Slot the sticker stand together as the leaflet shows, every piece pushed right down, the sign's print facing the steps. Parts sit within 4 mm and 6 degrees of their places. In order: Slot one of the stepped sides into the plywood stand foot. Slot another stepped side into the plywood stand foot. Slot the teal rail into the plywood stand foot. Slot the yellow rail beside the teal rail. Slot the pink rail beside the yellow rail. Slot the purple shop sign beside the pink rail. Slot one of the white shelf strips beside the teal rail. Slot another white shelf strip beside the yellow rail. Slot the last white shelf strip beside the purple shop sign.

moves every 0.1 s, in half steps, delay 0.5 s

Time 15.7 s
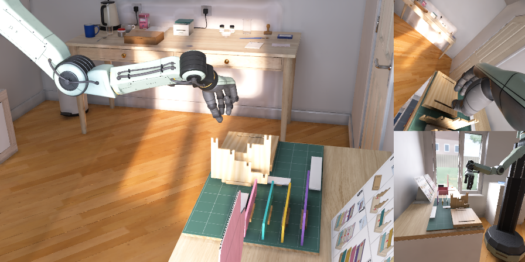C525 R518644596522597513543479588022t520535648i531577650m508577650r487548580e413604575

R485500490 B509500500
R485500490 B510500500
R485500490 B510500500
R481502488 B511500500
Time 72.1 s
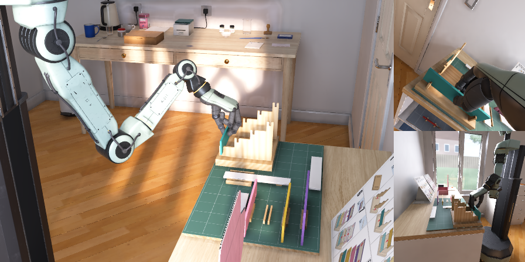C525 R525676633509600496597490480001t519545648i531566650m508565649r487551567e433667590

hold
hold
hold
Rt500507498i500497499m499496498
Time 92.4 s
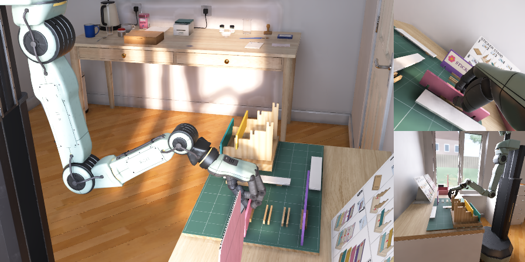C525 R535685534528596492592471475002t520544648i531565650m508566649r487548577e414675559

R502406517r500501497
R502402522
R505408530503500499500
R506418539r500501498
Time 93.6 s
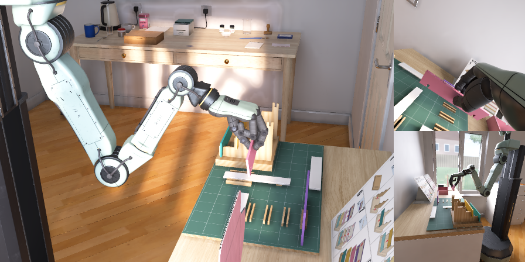C525 R538646550532595496592468475001t520545648i531565650m508565649r487551568e438669560

R516500603504498505500
R515500605503498508500
R515498605500500509500
R516498603498500512500
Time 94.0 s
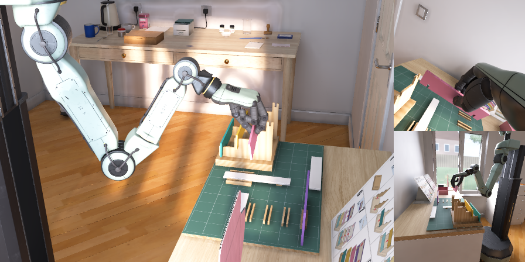C525 R541645573534594502591467474001t520545648i531565650m508565649r487551568e439668568

R517502601493500517500
R516508594491500518500
R513512575492500516500
R509516552493500512500
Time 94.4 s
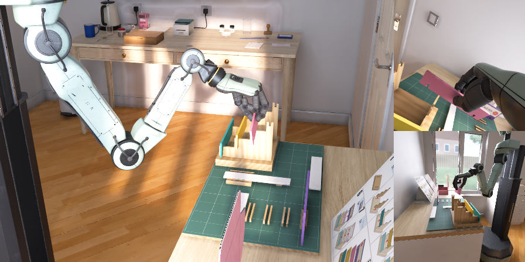C525 R544645597531595505592471474001t520545648i531565650m508565649r487551568e445665578

R505514530496500507500
R502512513
hold
hold
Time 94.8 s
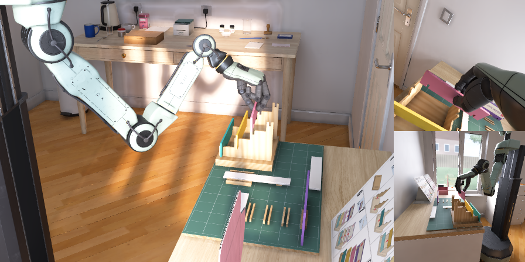C525 R548646619519598500595481474001t520545648i531565650m508565649r487551568e454656592

hold
hold
hold
R501500498
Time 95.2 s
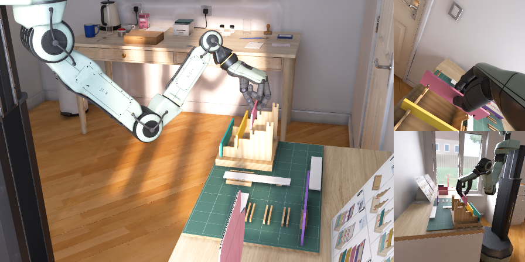C525 R549649627513599496596487475001t520545648i531565650m508565649r487551568e456652597

R501502498498500499500
R503506499499500497500
R504508500498502495500
R505508498
R503508499497502496500
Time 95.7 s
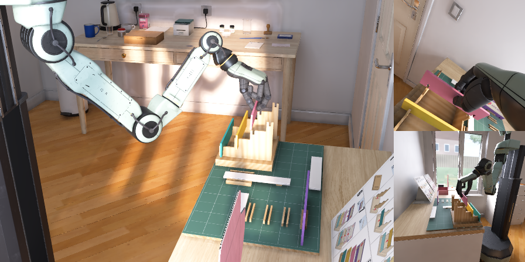C525 R549649627513599497596486475001t520545648i531565650m508565649r487551568e456653597

R503508499
R501510498
R501510498
R500510500
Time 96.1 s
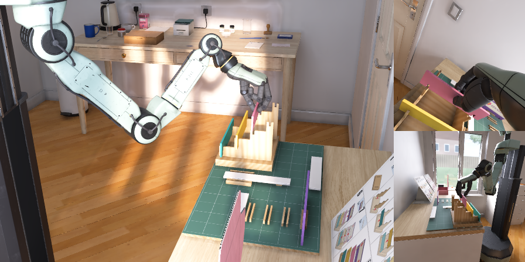C525 R550651626515599495595484474001t520545648i531565650m508565649r487551568e455653597

R500510500
R500510500
R500510500
R500510500
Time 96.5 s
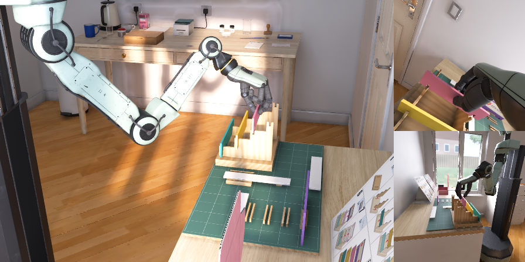C525 R550653626517598494595482473001t520545648i531565650m508565649r487551568e454654596

R498510499
R498510499
R500510500
R500510500
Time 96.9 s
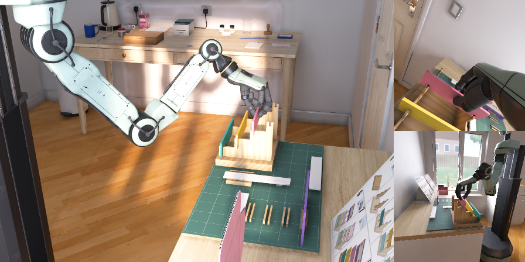C525 R550655626517598494595482473001t520545648i531565650m508565649r487551568e453655596

R500510500
R500510500
R500510500
R500508500
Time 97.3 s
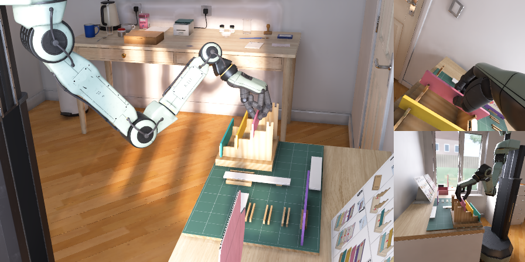C525 R550658626517598494595482474001t520545648i531565650m508565649r487551568e452656595

hold
hold
Rt501507498i499496499m500497499r500501500
R500502500t500499500i500499500m500499500r500500499
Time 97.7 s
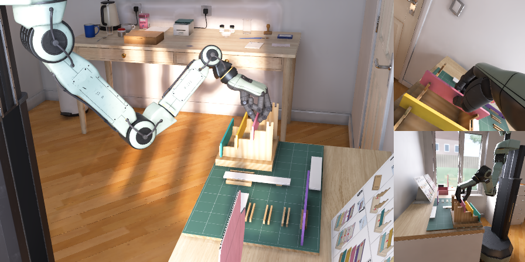C525 R550660626517598494595482473001t520545648i531565650m508565649r487551568e451657595

Ri500501500m500501500r500499500
R500500500t500499500r500499500
Ri500501500m500501500
R500496500t500499500i500501500m500501500
R500494500t500495500i500506500m500505500r500500501
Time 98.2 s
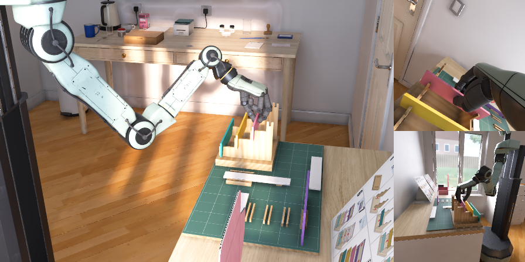C525 R550660626517598494595482473001t520545648i531565650m508565650r487551568e451657594

R501490498t500492500i500509500m500508500r500499506
R501478498t500494500r500498509
R501462498t500498500r500499509
R501446494m500502500r500500506
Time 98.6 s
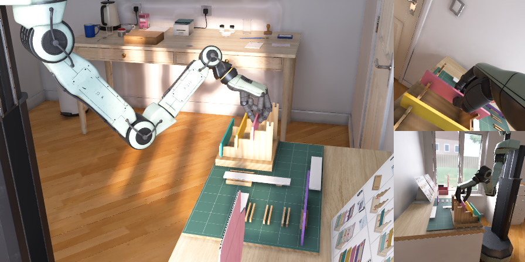C525 R550660626517598494595483473005t519543648i531566650m508567650r487550567e451657594

R501438485501500498500
R506444467504500497500r500500502
R512454447506498497500
R515472424507498495500
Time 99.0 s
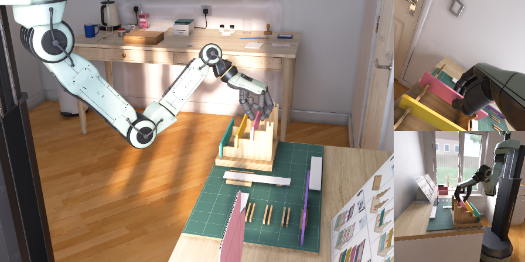C525 R550658626517598494595482474019t519536648i531574650m508574650r487549573e452656595

R517490407507500495500
R521498400507500495500
R522500398505498494500
R521500400
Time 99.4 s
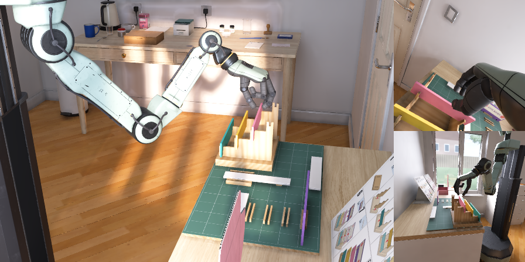C525 R551645622518598496595481473020t519536648i531575650m508576650r487549579e456653596

R521500400499500497500
R522500398
R521500400497500496500
R521500400495500497500
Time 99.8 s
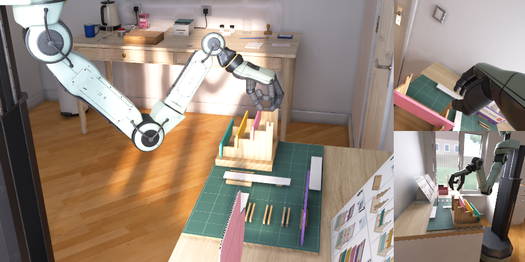C525 R555642603522598501594479473020t519536648i531575650m508576650r487549579e458655585

R521500400494502499500
R521500400494502499500
R521500400494500499500
R521500400492500498500
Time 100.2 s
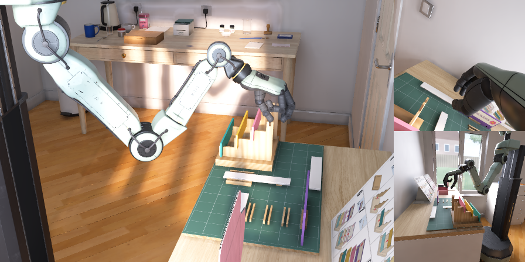C525 R559642584524597502594477474020t519536648i531575650m508576650r487549579e460657573

R522500403493502496500
R520506406493502496500
R518514414493500496500
R513532432493500496500
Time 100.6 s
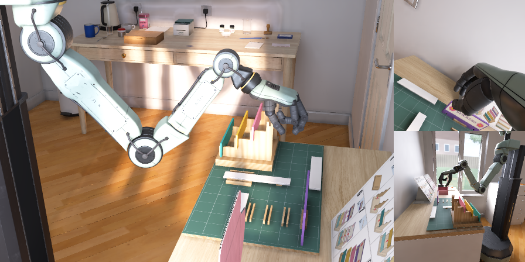C525 R564642558525597498594475475020t519536648i531575650m508576650r487549579e461656562

R510550451
R505562473
R503564490
R501552498
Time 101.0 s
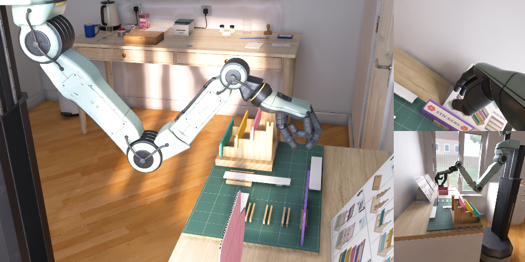C525 R569642536526596493593473476020t519536648i531576650m508576650r487549579e463654553

R500534500
R497516501498500499500
hold
hold
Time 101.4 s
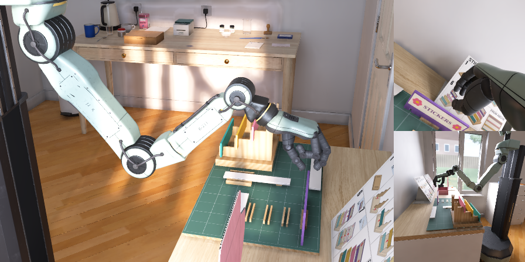C525 R572652525527596491593471477020t519536648i531576650m508576650r487549579e459657548

R502500501
hold
hold
hold
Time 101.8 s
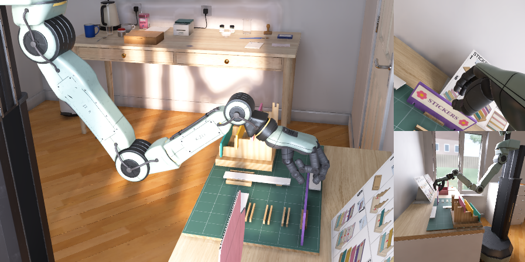C525 R572660524528596490593471477020t519536648i531576650m508576650r487549579e455659549

R500506500
R500514500504500502500
R500526500504500505500
R501534498503500506500
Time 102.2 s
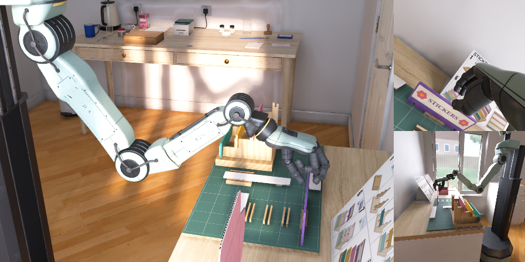C525 R572660524528596490593471477020t519536648i531576650m508576650r487549579e455659549

R501540498503500506500
R501542498503500506500
R501536498503500504500
R500526500502500501500
R499518502502500501500
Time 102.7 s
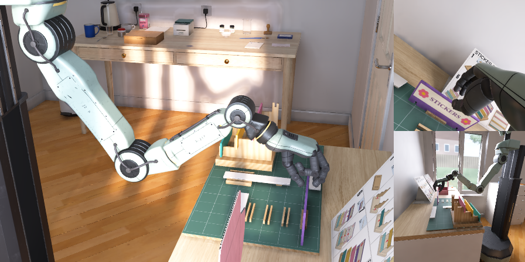C525 R572664524526596492593472476020t519536648i531576650m508576650r487549579e455660549

R500510500
R500504500
hold
hold
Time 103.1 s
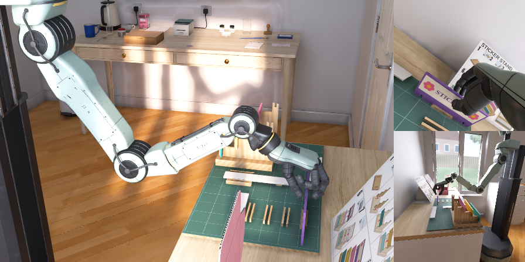C525 R572672524522597494594477476020t519536648i531576650m508576650r487549579e454660549

R500498500
hold
hold
Rt500503500i499496500m500496500
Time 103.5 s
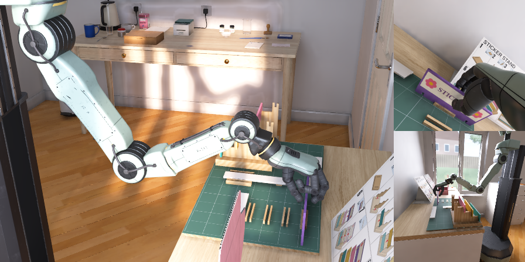C525 R572675524522598495594478476020t519536648i531576650m508576650r487549579e453660549

Rt500505500i499494500m500495500
Ri500494500m500495500
Rt500504500i500494500m500495500
Rt500504500i500494500m500495500
Rt500504500i500494500m500495500
Rt500504500i500494499m500495500
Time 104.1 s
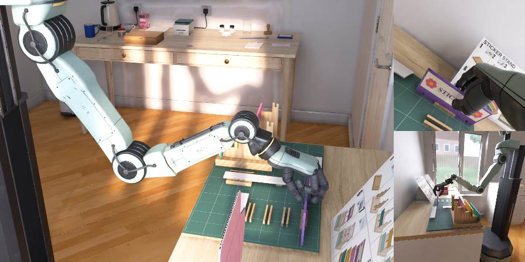C525 R572675524522597495594478476017t519538649i531574650m508574650r487549579e453661549

Rt500501500i500497499m500499500
Rt501506498i499496498m500498498r500500499
Rt501512495i498494497m499496497r500500496
Rt502516495i498492497m499494497
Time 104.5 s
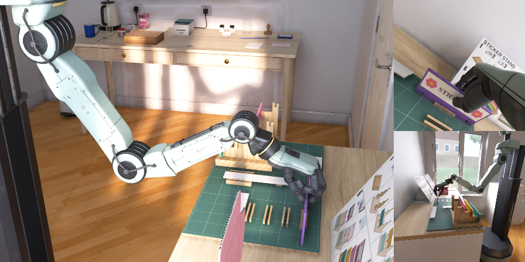C525 R572675524522597495594478476005t520543649i531566651m508568650r487549579e453661549

Rr500500496
R500496500r500500497
R500492500r500500497
R500482500r500500497
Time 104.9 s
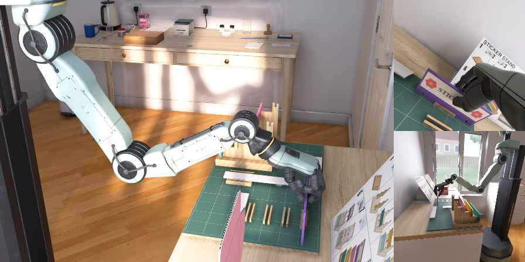C525 R572675524522597495594478475003t520543649i531565650m508566650r487549579e453661549

R500466500r500501497
R500446500
R500428500r500501497
R500412500
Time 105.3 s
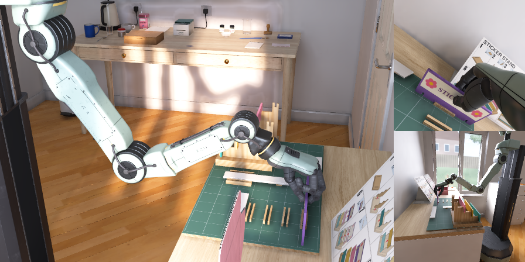C525 R572675524522597495594478475001t520545648i531565650m508565650r487549574e453660549

R500402500
R500396500r500502498
R499396502
R499406511
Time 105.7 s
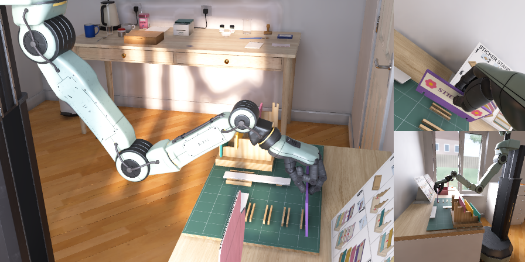C525 R572668524522597495594478475001t519545649i531564650m508565650r487549571e456659549

R498422526
R494444549501500503500
R494466571503500504500
R492482588504500505500
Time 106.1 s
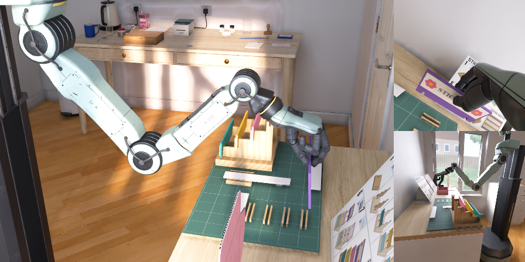C525 R572644524522597495594477475001t519545649i531564650m508565650r487551568e465652546

R490494596
R487498602504500502500
R488500604505498503500
R489500603
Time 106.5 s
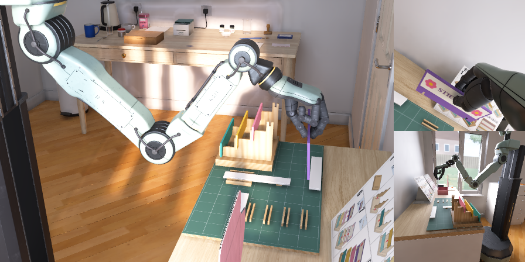C525 R571629532521598496594478475001t519545649i531564650m508565650r487552567e473644547

R489498603504500502500
R487498602504500502500
R489498603504500502500
R489500603
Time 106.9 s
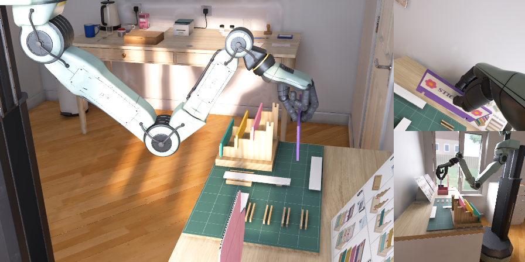C525 R569627554519598498595481475001t519545649i531564650m508565650r487552567e475644558

R488500604
R488500604499498502500
R489500603498500504500
R488500600497500505500
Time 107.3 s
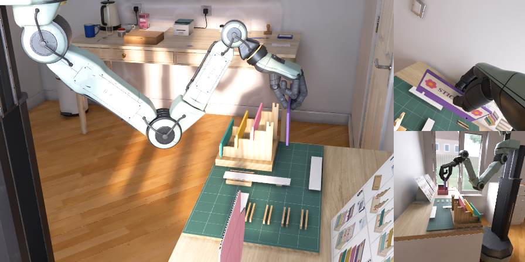C525 R566627577518598501595483475001t519545649i531564650m508565650r487552567e474645571

R489502594495500504500
R492506579495500504500
R494510558496500503500
R495512536
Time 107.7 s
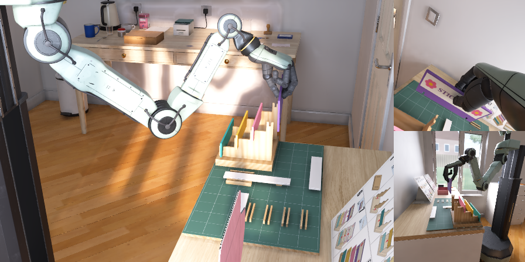C525 R564627601517599501595484475001t519545649i531564650m508565650r487552567e473643584

R498512517
R500508504
hold
hold
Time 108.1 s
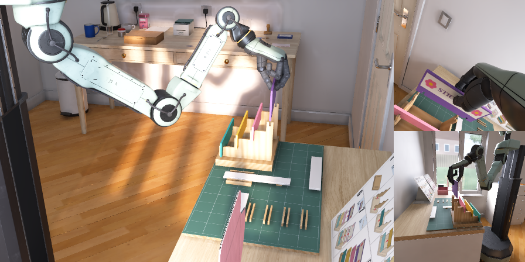C525 R562628620513599497596486475001t519545649i531564650m508565650r487552567e472639597

hold
hold
hold
R501500498
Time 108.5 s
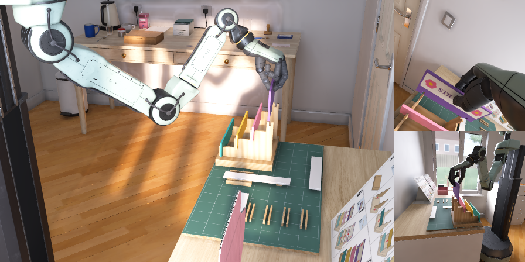C525 R561631623513599497596486475001t519545649i531564650m508565650r487552567e470639600

R501502498500502500500
R503504499
R505506498500504500500
R506506497
R505506498498504499500
R503508499
R502510501
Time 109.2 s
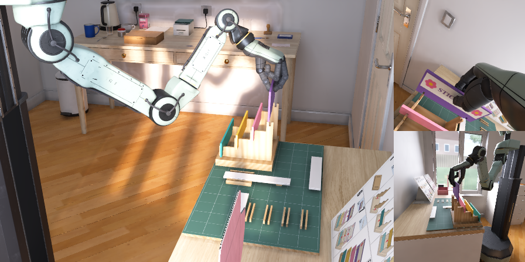C525 R561631623513599497596486474001t519545649i531564650m508565650r487552567e470639599

R500510500
R500510500
R500510500
R500510500
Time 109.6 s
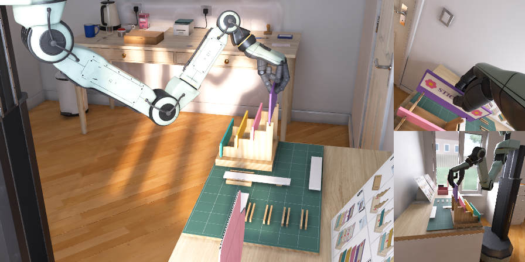C525 R563633623513599496595486471001t519545649i531564650m508565650r487552567e470639600

R498510499
R498510499
R500510500
R500510500
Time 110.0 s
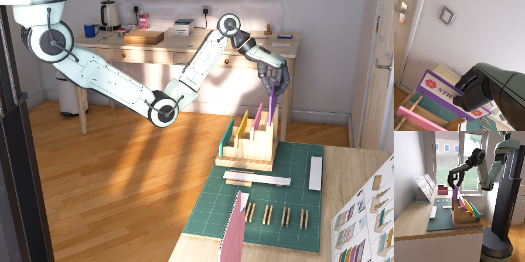C525 R563635623513599496595486471001t519545649i531564650m508565650r487552567e469640599

R500510500
R500508500
R500508500
R498510499
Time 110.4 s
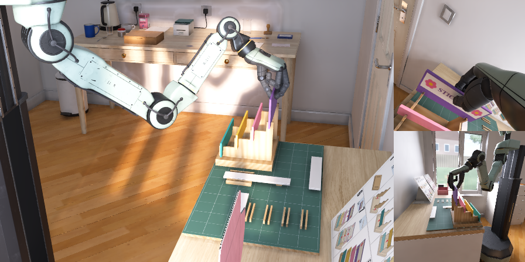C525 R563638623513599496595486471001t519545649i531564650m508565650r487552567e468642599

R498510499
R500506500
R500504500
hold
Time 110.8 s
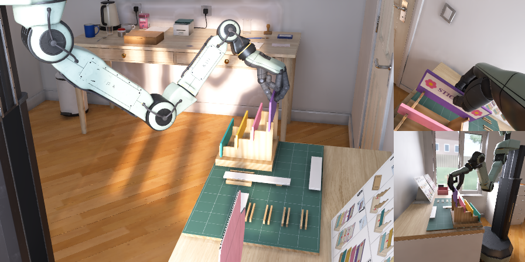C525 R563640623513599496595486471001t519545649i531564650m508565650r487552567e467643598

hold
Rt501507498i499496499m500497499
R500502500t501500500i500499500m500499500
Rt500499500i500501500m500501500
R500500500
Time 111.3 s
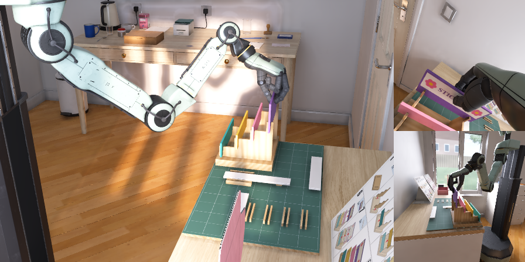C525 R563641623514599496595486471001t519545649i531564650m508565650r487552567e467644598

Rt500499500i500501500m500501500
R500496500i500502500m500502500
R501494498t500495500i500507500m500506500r500500501
R499490497t500493500i500511500m500508500r500498506
R497480496t500494500i500508500
R497470492t500498500r500499506
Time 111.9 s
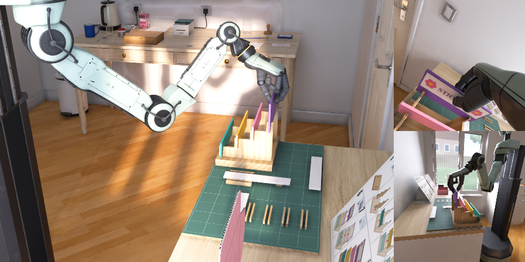C525 R563641623513599496595486471004t519543649i531566650m508567650r487552567e467644598

R492460477502500501500r500499506
R487458461504500502500r500499506
R484466449505500503500
R481476445505500503500
